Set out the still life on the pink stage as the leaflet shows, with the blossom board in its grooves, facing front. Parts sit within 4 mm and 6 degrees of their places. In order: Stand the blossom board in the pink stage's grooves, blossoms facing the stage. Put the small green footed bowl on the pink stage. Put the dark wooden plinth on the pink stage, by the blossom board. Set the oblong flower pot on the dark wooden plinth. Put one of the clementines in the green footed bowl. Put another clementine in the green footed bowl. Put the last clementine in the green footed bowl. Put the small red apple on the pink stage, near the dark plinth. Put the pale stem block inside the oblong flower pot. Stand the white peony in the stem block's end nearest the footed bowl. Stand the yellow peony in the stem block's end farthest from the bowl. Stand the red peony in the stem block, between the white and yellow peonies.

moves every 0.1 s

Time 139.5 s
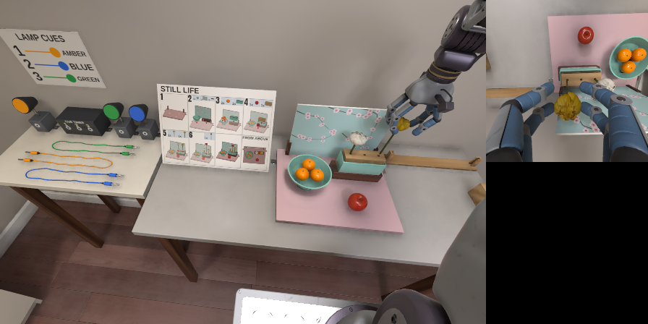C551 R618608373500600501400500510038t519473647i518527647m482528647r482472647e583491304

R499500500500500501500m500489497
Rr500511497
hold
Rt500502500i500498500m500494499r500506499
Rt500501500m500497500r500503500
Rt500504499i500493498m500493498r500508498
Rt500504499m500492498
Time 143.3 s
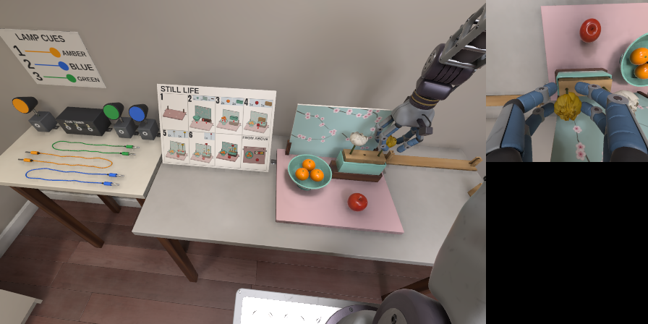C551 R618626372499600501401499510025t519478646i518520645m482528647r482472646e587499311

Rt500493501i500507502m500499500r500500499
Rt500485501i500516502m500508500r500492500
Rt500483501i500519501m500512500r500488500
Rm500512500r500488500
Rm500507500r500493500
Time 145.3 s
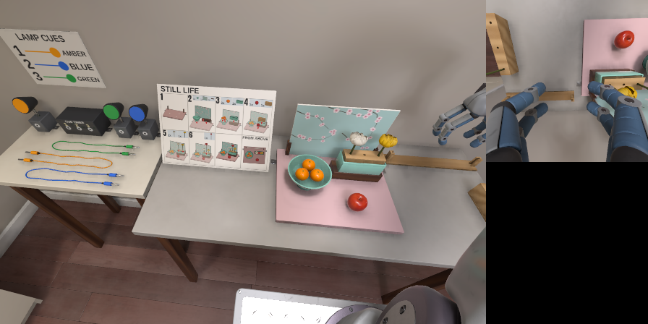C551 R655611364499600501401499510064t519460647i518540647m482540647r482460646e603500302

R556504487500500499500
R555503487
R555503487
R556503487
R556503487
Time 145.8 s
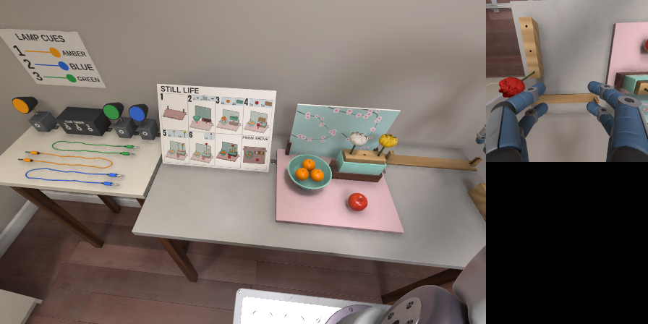C551 R683613357499600500400499510064t519460647i518540647m482540647r482460646e619512301

R555503487
R553503488
R546503489
R535502491
R523501494
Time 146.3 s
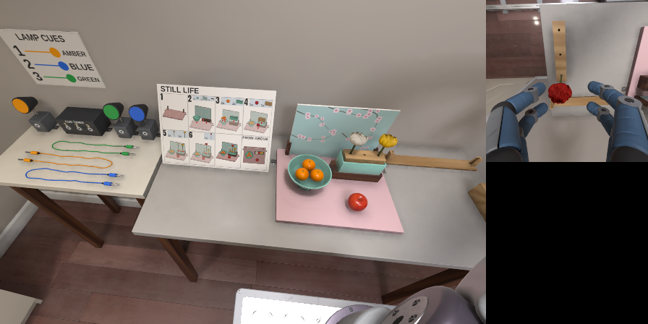C551 R706614351499600500401499510064t519460647i518540647m482540647r482460646e632529299

R511501498
hold
hold
hold
R500508500499500499500
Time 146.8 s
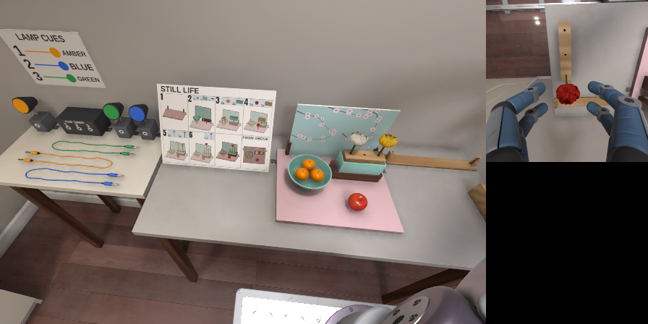C551 R711615350500600500401500510064t519460647i518540647m482540647r482460646e634532299

R500517500
R500522500
R500520500
R500517500
R500513500
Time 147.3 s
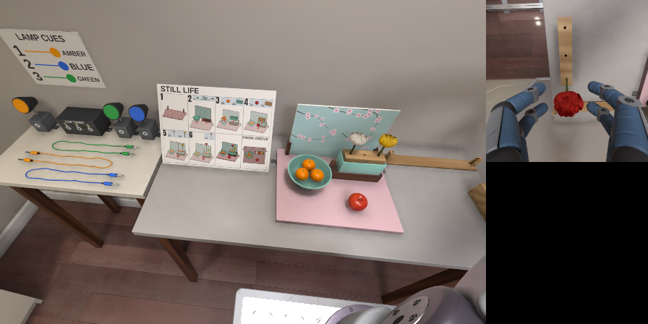C551 R711624350500600500400500510064t519460647i518540647m482540647r482460646e635535300

R500507500
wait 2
R500500500
hold
Rt500504500i500497500m500497500r500504500
Rt500507500i500493500m500493500r500507500
Rt500510500i500490500m500490500r500510500
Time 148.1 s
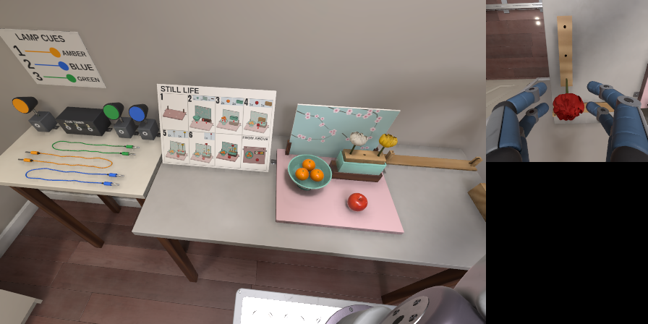C551 R711625350500600500400500510059t519463647i518538647m482538647r482462646e635536300

Rt500507500i500489500m500489500r500511500
Rt500504499i500494499m500494499r500506499
Rt500505499i500494499m500493499r500507499
Ri500496499m500494498
hold
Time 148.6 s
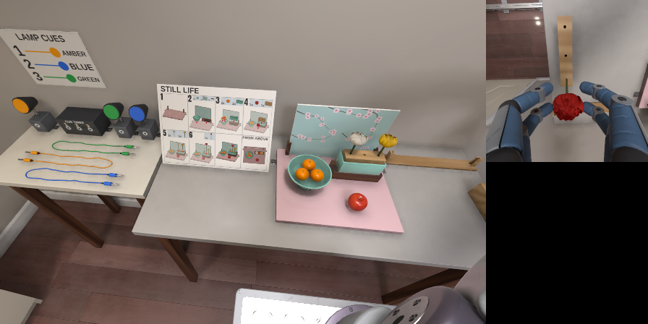C551 R711625350500600500400500510038t519473646i518527646m482531647r482469646e635536300

hold
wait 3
R500494500
R500484500
R500474500
R500469500
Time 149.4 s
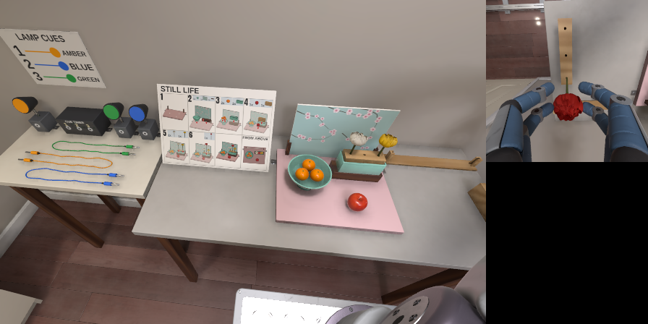C551 R711621350501600500401501510036t519474646i518526646m482530646r482470646e634534300

R500467500
R500466500
R494466502
R483464504
R469465507
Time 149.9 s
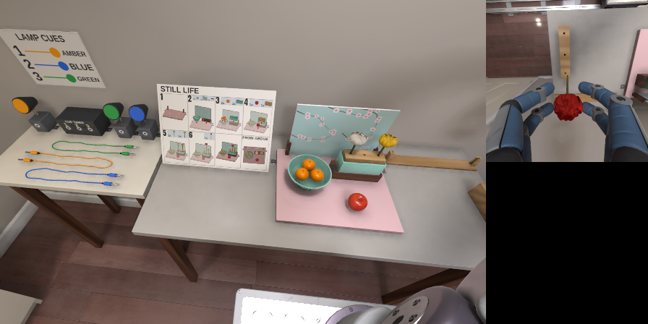C551 R708603351501600500401501510036t519474646i518525646m482530646r482470646e631526298

R458466509
R451470511
R449472511
R448473512
R448473512
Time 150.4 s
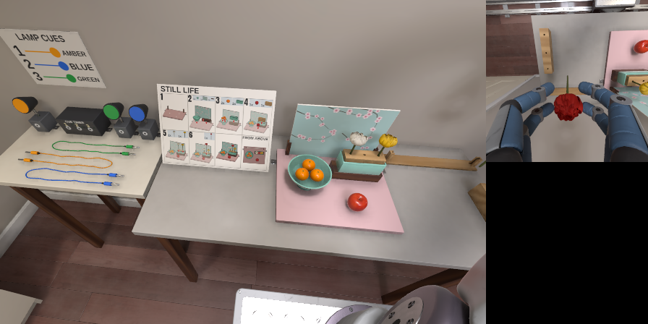C551 R684588356501600500401501510036t519474646i518525646m482530646r482470646e614504297

R448473512
R448474511500500501500
R448474511
R448474511501500501500
R448474512
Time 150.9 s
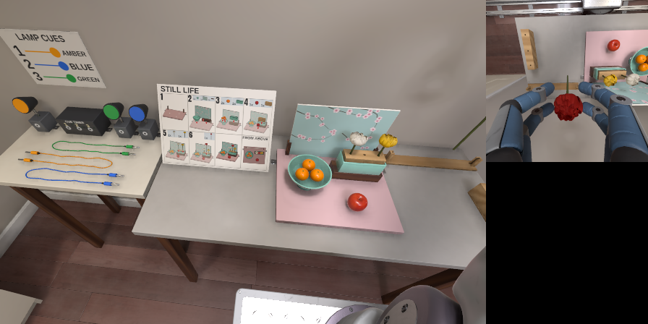C551 R658574362501600500401501510036t519474646i518525646m482530646r482470646e597490294

R448473512
R448473512
R448473512
R448474511
R448475512
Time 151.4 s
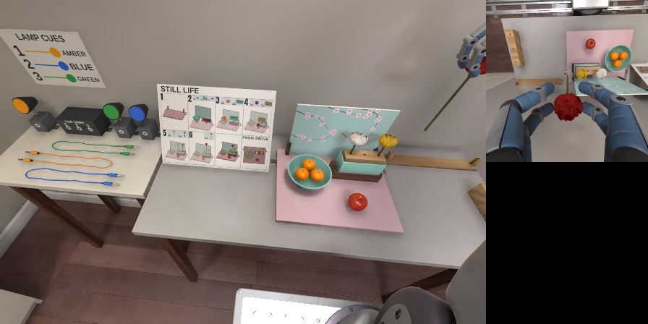C551 R632561368501600501401501510036t519474646i518525646m482530646r482470646e582481289

R447483512
R446495512500500501500
R454515510
R468536507501500501500
R483552504
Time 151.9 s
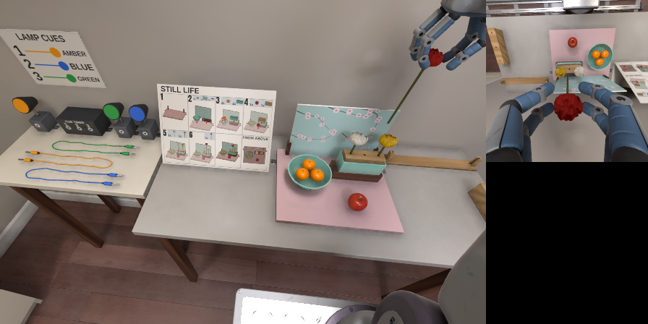C551 R609563373500600501401500510036t519474646i518525646m482530646r482470646e572478289

R493558501
R498556500
R500550500
R500540500
R501528500
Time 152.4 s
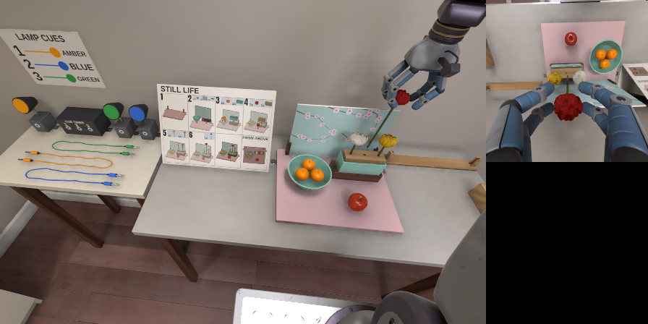C551 R607589374500600501400499510036t519474646i518525646m482530646r482470646e574483296

R501516500
R500507500
hold
hold
hold
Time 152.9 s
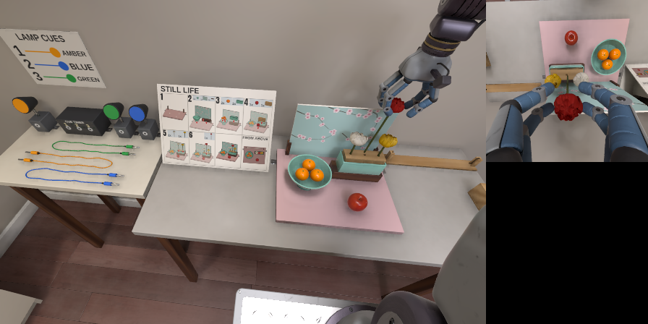C551 R607593374500600502400499510036t519474646i518525646m482530646r482470646e575484297

hold
R500501501499500499500
R500501501499500498500
hold
hold
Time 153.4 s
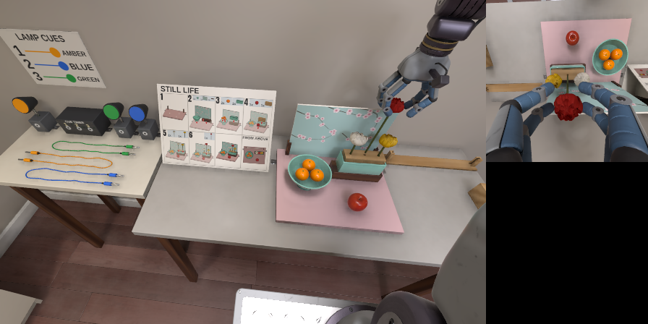C551 R607594374501600501401501510036t519474646i518525646m482530646r482470646e575484298

hold
hold
hold
hold
hold
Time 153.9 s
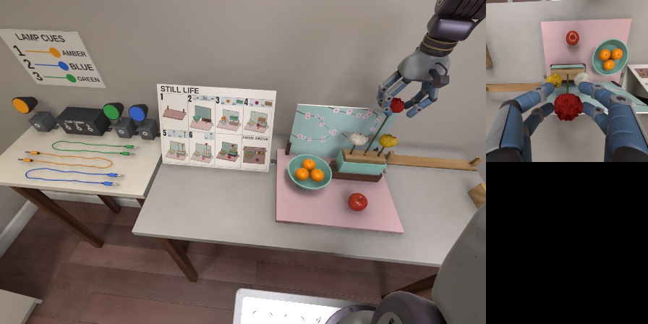C551 R607594374501600501401501510036t519474646i518525646m482530646r482470646e575484298

R500501500
R500502499
R500504499
R500504500
R500504500
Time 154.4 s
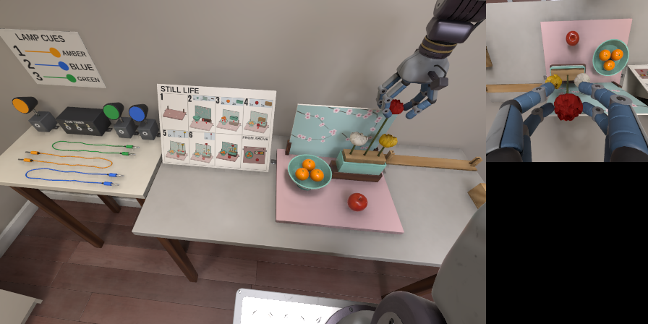C551 R607595374501600501401501510036t519474646i518525646m482530646r482470646e575484298

R500503500
R500502500
hold
hold
R500500500
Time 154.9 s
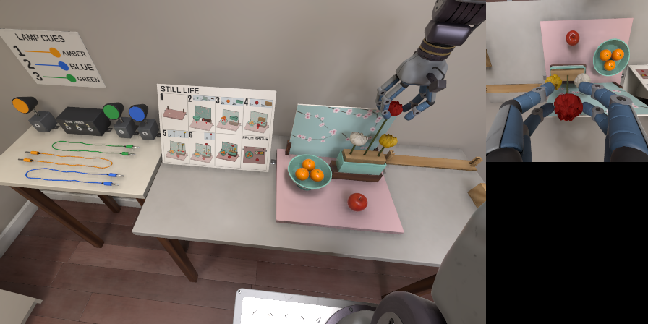C551 R607596374501600501401501510036t519474646i518525646m482530646r482470646e575485299

hold
R500504500
R500511500
R500518499
R500522499
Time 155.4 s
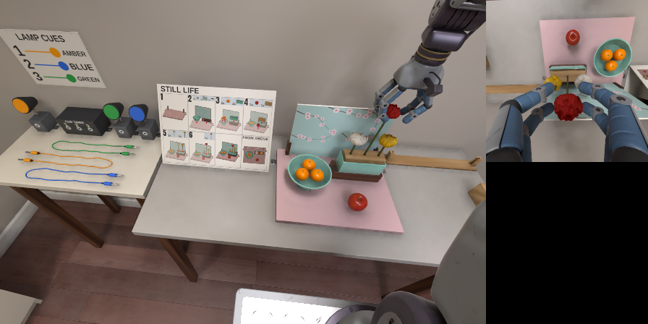C551 R607600374501600501401501510036t519474646i518525646m482530646r482470646e576486300

R501523499501500501500
R501523500
R501520500
R500516500
R500510499
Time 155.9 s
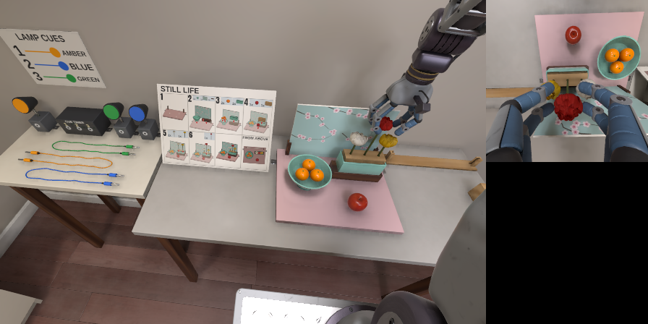C551 R607610374500600502400500510036t519474646i518525646m482530646r482470646e578489304

hold
hold
hold
hold
hold
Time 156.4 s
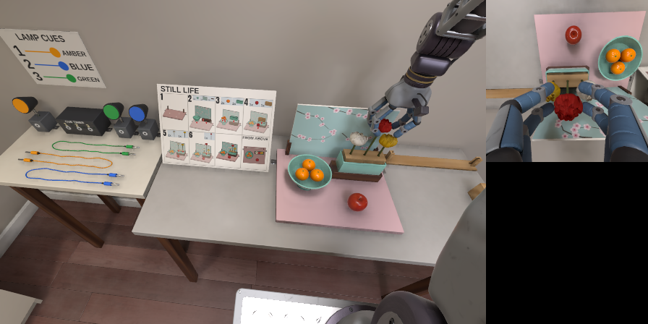C551 R607611373500600502400500510036t519474646i518525646m482530646r482470646e578490305

Rt500498500i500502500m500498500r500502499
Rt500492501i500508501m500504501r500496500
Rt500487501i500513501m500509501r500490500
Rt500488500i500513500m500510500r500490500
Rt500493500i500509500m500507500
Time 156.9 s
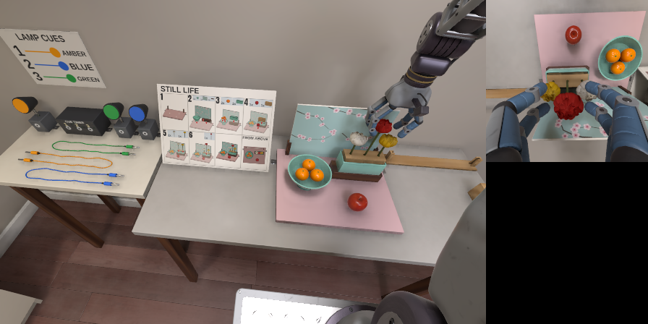C551 R607611373500600502400500510061t519461647i518538646m482538647r482462646e578490305

hold
hold
hold
R500492500
R500482500
R500469497
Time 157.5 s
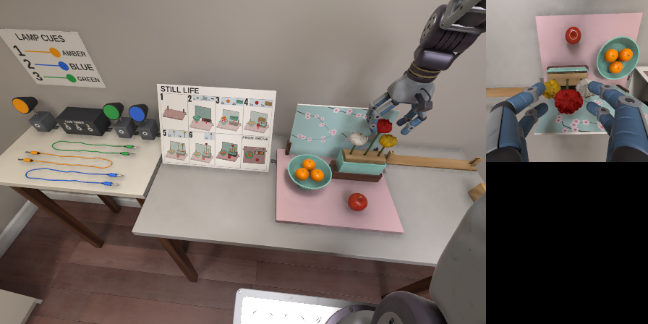C551 R607607373501600502400500510065t519460647i518540647m482540647r482460646e577488303

R499462493
R498464480
R496474467
R496484458
R495491455
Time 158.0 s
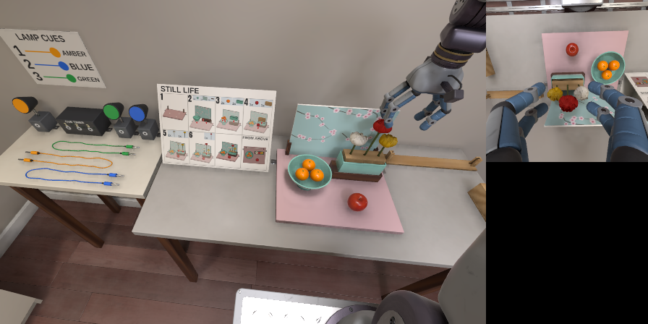C551 R606593359501600502400500510065t519460647i518540647m482540647r482460646e573479289

R496496461
R497499469
R499500482
R499500492
hold
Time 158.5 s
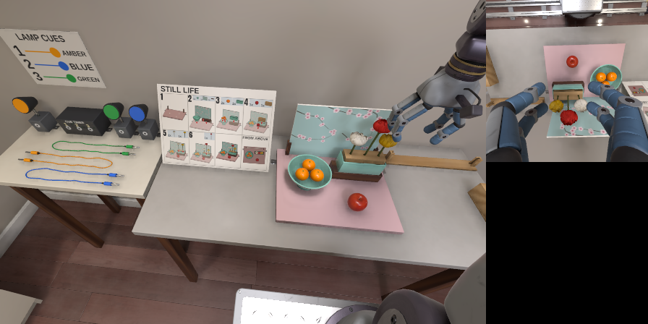C551 R604592348500600502400500510065t519460647i518540647m482540647r482460646e570474279

hold
hold
hold
hold
hold
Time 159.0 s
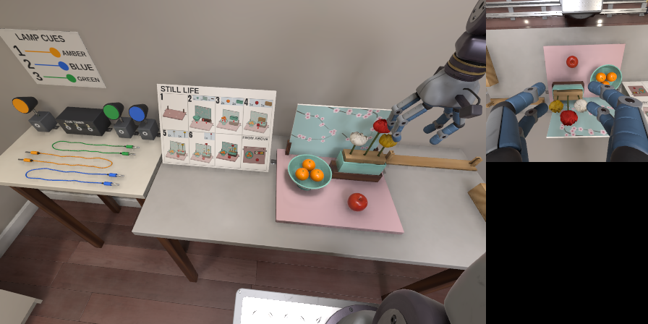C551 R604592348500600502400500510065t519460647i518540647m482540647r482460646e570474279

hold
hold
hold
hold
hold
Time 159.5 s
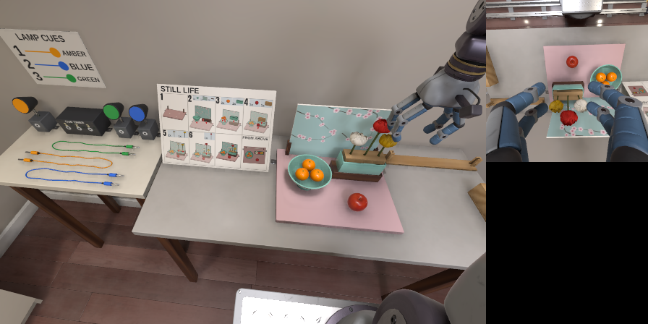C551 R604592349500600502400500510065t519460647i518540647m482540647r482460646e570474279

done
